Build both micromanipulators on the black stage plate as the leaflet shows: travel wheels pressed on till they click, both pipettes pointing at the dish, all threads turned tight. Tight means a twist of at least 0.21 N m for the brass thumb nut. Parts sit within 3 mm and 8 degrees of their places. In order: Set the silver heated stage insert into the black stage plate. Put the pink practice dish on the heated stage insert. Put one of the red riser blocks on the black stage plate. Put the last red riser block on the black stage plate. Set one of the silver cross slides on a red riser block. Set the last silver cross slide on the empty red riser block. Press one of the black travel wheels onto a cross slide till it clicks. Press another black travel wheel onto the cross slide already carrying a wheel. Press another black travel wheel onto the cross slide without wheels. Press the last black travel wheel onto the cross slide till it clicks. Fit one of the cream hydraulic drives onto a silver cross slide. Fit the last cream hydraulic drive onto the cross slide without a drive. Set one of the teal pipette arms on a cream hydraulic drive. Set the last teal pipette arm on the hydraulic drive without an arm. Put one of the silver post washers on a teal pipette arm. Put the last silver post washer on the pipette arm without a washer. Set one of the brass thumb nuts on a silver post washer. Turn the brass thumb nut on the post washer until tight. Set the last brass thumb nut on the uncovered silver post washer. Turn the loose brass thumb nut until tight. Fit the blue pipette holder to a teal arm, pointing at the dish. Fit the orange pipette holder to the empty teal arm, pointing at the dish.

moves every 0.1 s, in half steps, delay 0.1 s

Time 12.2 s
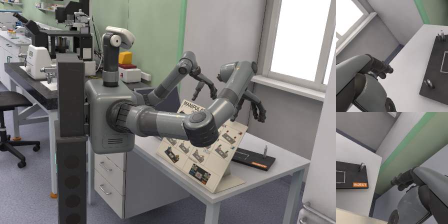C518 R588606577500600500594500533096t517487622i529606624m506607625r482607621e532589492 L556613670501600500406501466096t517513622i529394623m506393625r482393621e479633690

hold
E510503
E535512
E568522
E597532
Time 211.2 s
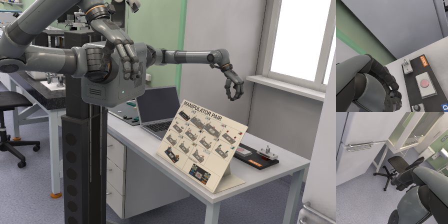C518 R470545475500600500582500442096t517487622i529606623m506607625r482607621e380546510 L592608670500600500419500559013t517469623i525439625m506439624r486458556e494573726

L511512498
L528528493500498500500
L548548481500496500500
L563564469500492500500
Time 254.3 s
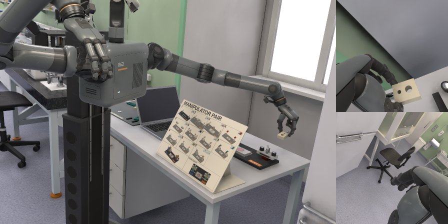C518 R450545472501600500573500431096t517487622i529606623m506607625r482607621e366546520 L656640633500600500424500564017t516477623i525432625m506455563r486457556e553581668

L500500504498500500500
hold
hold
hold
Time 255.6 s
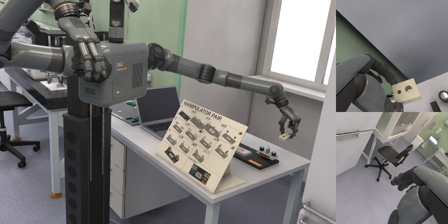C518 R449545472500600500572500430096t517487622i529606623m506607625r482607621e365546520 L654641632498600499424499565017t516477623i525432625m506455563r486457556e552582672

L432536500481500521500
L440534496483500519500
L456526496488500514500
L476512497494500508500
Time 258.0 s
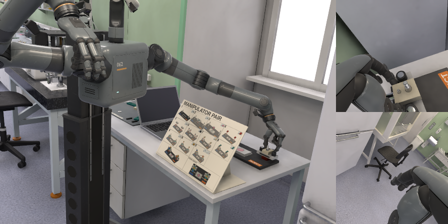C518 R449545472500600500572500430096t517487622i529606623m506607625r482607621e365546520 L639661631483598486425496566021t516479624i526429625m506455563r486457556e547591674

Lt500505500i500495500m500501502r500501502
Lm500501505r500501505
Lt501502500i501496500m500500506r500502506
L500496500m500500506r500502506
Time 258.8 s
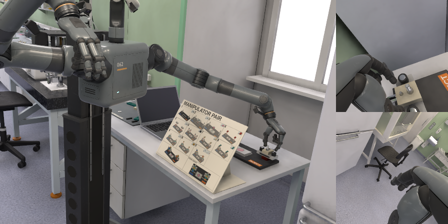C518 R449545472500600500572500430096t517487622i529606623m506607625r482607621e365546520 L639652635485598488427497569028t517484624i526423625m506457574r487460566e546588679

L497434582506522490500r500500501e493458544
L501440598506526488500
L502446606508528486500
L502450604508528486500
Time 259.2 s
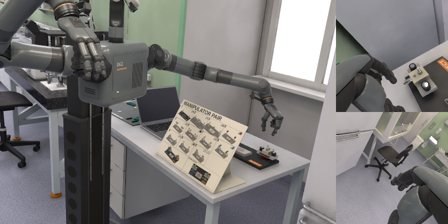C518 R449545472500600500572500430096t517487622i529606623m506607625r482607621e365546520 L639641654492600496440499580028t517484624i526423625m506457574r487460567e544580688

L501454600506526488500
L497458590504522490500
L496468568502514494500
L494480546502508496500
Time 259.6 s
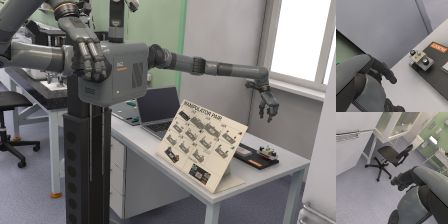C518 R449545472500600500572500430096t517487622i529606623m506607625r482607621e365546520 L639632673500600500453500588028t517484624i526423625m506457574r487460567e543575690

L495490522
hold
hold
hold
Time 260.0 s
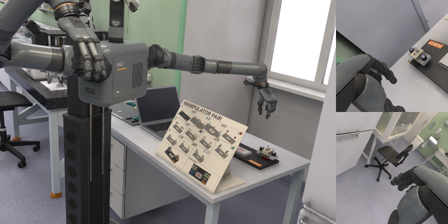C518 R449545472500600500572500430096t517487622i529606623m506607625r482607621e365546520 L639631676501600500454500589028t517484624i526423625m506457574r487460567e543575691

B500500502
B500500509
B500500520
L500500502 B500500533
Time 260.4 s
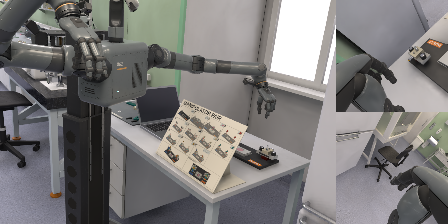C518 R452545472500600500573500432096t517487622i529606623m506607625r482607621e368546519 L637631680500600501452500588028t517484624i526423625m506457575r487460567e541575694

R504500502 B500500543
L500502504 B500500551
L500502504 B500500557
B500500564
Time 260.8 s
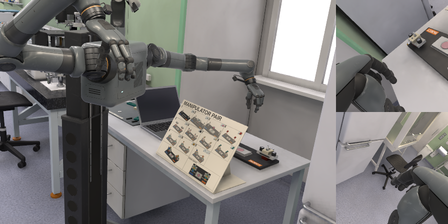C518 R473545476500600500583500444096t517487622i529606623m506607625r482607621e382546509 L625632709500600501440500580028t517484624i526423625m506457575r487460567e528575708

L500498502 B500500570
R500498500 B500500575
B500500579
B500500581
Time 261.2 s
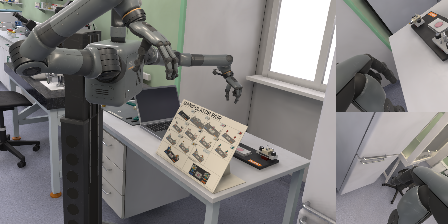C518 R506545488500600500594500466096t517487622i529606623m506607625r482607621e406546499 L595631752500600501422500563028t517484624i526423625m506457575r487460567e505575725

B500500582
R500500500 L498500499 B500500580
B500500578
B500500574
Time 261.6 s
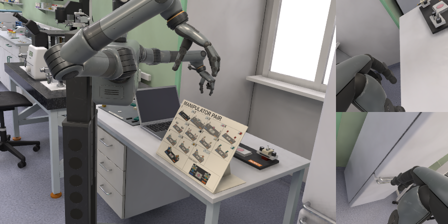C518 R530545505500600500599500486096t517487622i529606623m506607625r482607621e434546494 L562631782500600501411500545028t517484624i526423625m506457575r487460567e476575737

B500500569
B500500562
R499500499 B500500555
L501498499 B500500546
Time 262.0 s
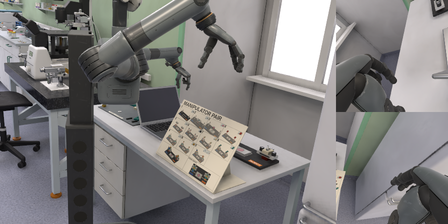C518 R550545527500600500600500507096t517487622i529606623m506607625r482607621e457546496 L524631804500600501403500525028t517484624i526423625m506457575r487460567e452575742

B500500537
R499500498 L503500497 B500500527
R498500497 B500500517
L503498498
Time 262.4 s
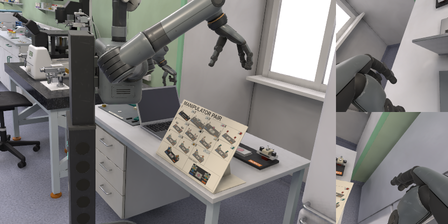C518 R556545535500600500599500515096t517487622i529606623m506607625r482607621e467546498 L510632810500600500402500518028t517484624i526423625m506457575r487460567e440575743

hold
R500500497
L500500500
hold
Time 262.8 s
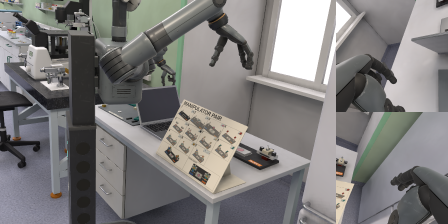C518 R556545534500600501599500514096t517487622i529606623m506607625r482607621e467546498 L511631809500600501402500518028t517484624i526423625m506457575r487460567e440575743

hold
hold
hold
L490506493500502500500
L475516489500504500500
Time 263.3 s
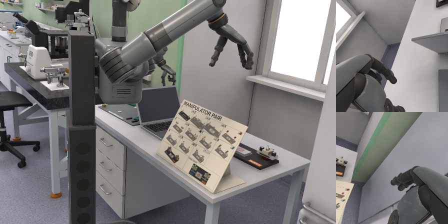C518 R556545534500600501599500514096t517487622i529606623m506607625r482607621e467546498 L510632808500600501402499519028t517484624i526423625m506457575r487460567e439575743

L445530485502508499500
L421540483503514498500
L404548483505520496500
L398556485506526495500
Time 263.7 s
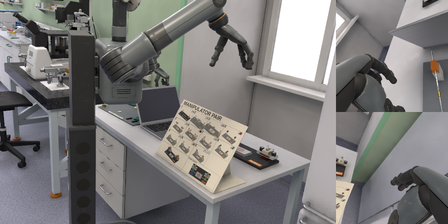C518 R556545534500600501599500514096t517487622i529606623m506607625r482607621e467546498 L495640805501600504404500529028t517484624i526423625m506457575r487460567e425575741

L396560489506528495500
L397562490506528495500e461514486
L407562493505524496500e476516488
L418560495504520495500e489524491
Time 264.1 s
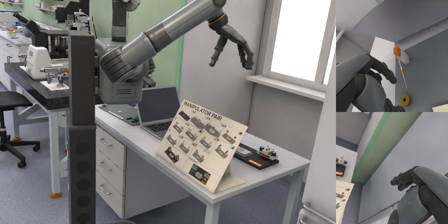C518 R556545534500600501599500514096t517487622i529606623m506607625r482607621e467546498 L473653804506599508412501547028t517484624i526423625m506457575r487460567e416578738

L443550496502514496500
L466538497
L487520499501502502500
hold
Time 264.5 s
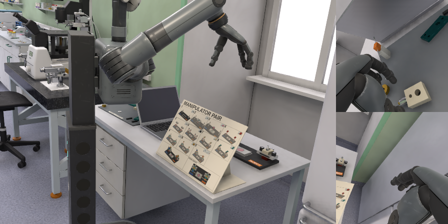C518 R556545534500600500599500514096t517487622i529606623m506607625r482607621e467546498 L464662803508599509415502553028t517484624i526423625m506457575r487460567e416583737

hold
hold
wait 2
L498500501
hold
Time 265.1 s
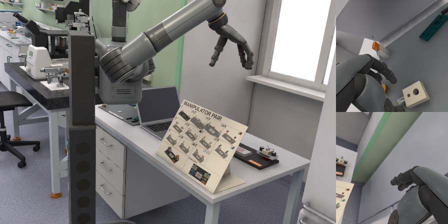C518 R556545534500600500599500514096t517487622i529606623m506607625r482607621e467546498 L465662803508599509415502553028t517484624i526423625m506457575r487460567e416583737

hold
hold
L502514499500502500500
L503528498
L503534498
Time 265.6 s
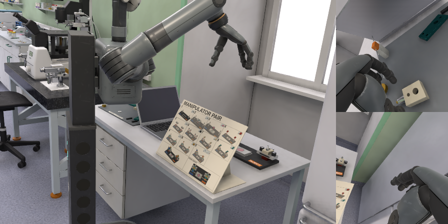C518 R556545534500600501599500514096t517487622i529606623m506607625r482607621e467546498 L464664803508599509416502554028t517484624i526423625m506457575r487460567e418585737

L502534499t500497500i500503500
L498528501t500491500i499509500
L500518500t501496500i500504500
L500508500t502483497i499516496m500500498r500500498
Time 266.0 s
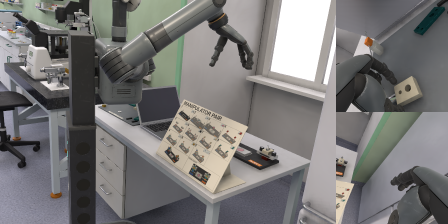C518 R556545534500600500599500514096t517487622i529606623m506607625r482607621e467546498 L465670803508599509416502554020t517479624i526428625m506457575r487460567e422588737

L500504500t503470490i498529489m500500497r500500497
Lt504460483i497538482m500500497r500500497
Lt505462484m500500497r500500497
Lt508462485i497538482m500500497r500500497
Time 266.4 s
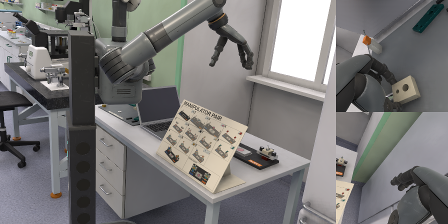C518 R556545534500600500599500514096t517487622i529606623m506607625r482607621e467546498 L465671803508599509416502554014t512474622i526431624m506456571r487460564e423589737

Lt510466487i497535484m500500497r500500497
Lt511471490i498530488m500500497r500500497
Lt511475492i498525491m500500497r500500497e498510494
Lt510478494i498522493m500500497r500499497e499524488
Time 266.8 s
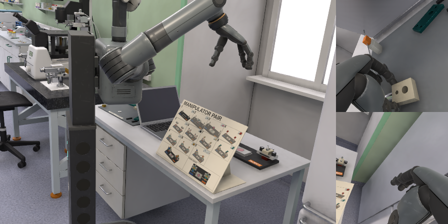C518 R556545534500600500599500514096t517487622i529606623m506607625r482607621e467546498 L465671803508599509416502554015t513475623i526431624m506456567r487460560e423589737

Lt508479494i498521493m500500497e502530486
Lt506480495i498520494m500499498r500499499e507532485
L501500502503502500500t505481495i498519494r500499499e511532485
Lm500499499r500499499e515530487
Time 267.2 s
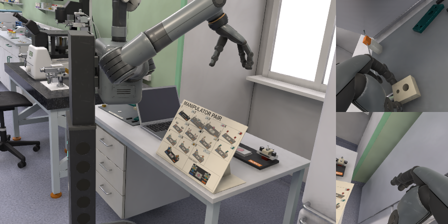C518 R556545534500600500599500514096t517487622i529606623m506607625r482607621e467546498 L465671803508599509416502554016t516476623i526431625m506456564r487459557e424596734

L500500500500500500500t504480495i498520494r500499499e521528488
L500500500t504477493i498523492e525526490
Lt505475492i498524491r500499500e527524490
Lt505474492i498525491
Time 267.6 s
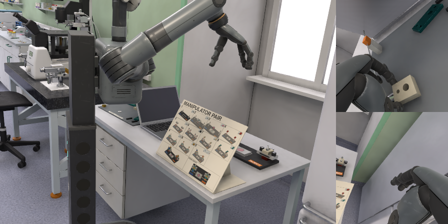C518 R556545534500600500599500514096t517487622i529606623m506607625r482607621e467546498 L465671803508599509416502554017t516476623i526431625m506455563r486458556e429602731

Lt505473491i498526490
hold
hold
L502478499t506474492i498526491
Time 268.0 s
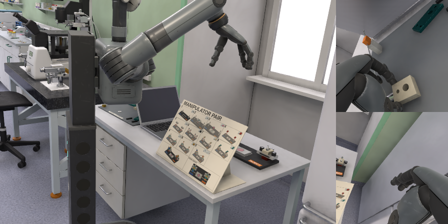C518 R556545534500600500599500514096t517487622i529606623m506607625r482607621e467546498 L465671803508599509416502554016t516476623i526431624m506455563r486457556e430602731

L503450498
L509418491t506475492i498524491
L518396484t505476493i498523492
L531384478t505477494
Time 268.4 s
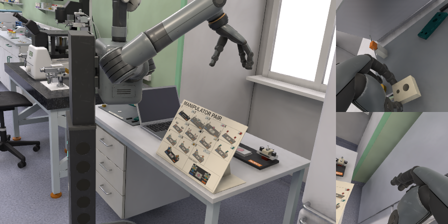C518 R556545534500600500599500514096t517487622i529606623m506607625r482607621e467546498 L467655801508599510416501554017t516476623i526431625m506455563r486457556e422604728

L543382471t505478494i498522493e492502496
L556386465e490492503
L567394459t505478494i498521493e487480509
L578404454e488470518
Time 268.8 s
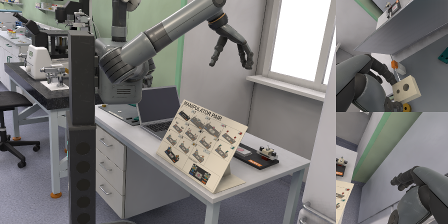C518 R556545534500600500599500514096t517487622i529606623m506607625r482607621e467546498 L476633795508599510416501554017t517476623i526431625m506455563r486457556e419602728

L587412453e504472519
L593424448t505477493i498523492
L600432448
L605444444
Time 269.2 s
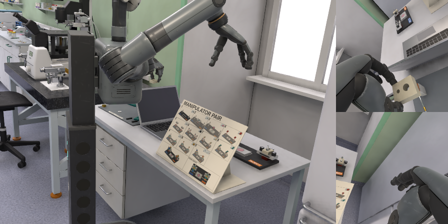C518 R556545534500600500599500514096t517487622i529606623m506607625r482607621e467546498 L498613783508599510416501554017t517476623i526431625m506455563r486457556e423598732

L608452442t505475493i498524492
L609462439500502500500
L610470438
L613482434
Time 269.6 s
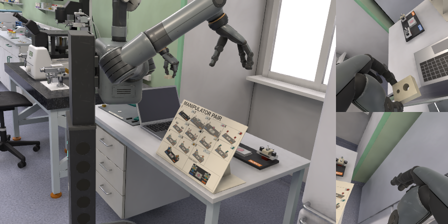C518 R556545534500600500599500514096t517487622i529606623m506607625r482607621e467546498 L522605770507599510416501554017t517476623i526430625m506455563r486457556e435596735

L613490431499500498500t504476493i498523492
L609498429
L608506427t504477493
L606514421
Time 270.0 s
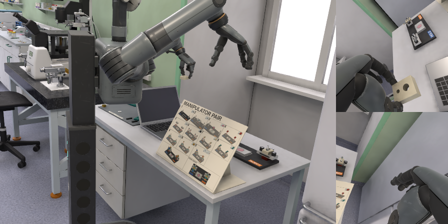C518 R556545534500600500599500514096t517487622i529606623m506607625r482607621e467546498 L543604757507599510416501554016t516476623i526430625m506455563r486457556e451595735

L602518419
L600524416
L596530414
L591536410
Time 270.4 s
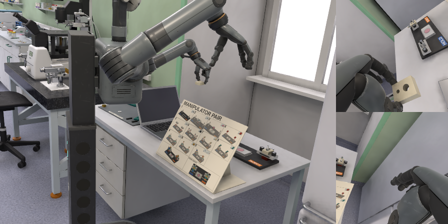C518 R556545534500600500599500514096t517487622i529606623m506607625r482607621e467546498 L565608739507599509416501555016t516476623i526430625m506455563r486457556e466596730

L584540408
L578546402
L572550401499502498500
L565554399
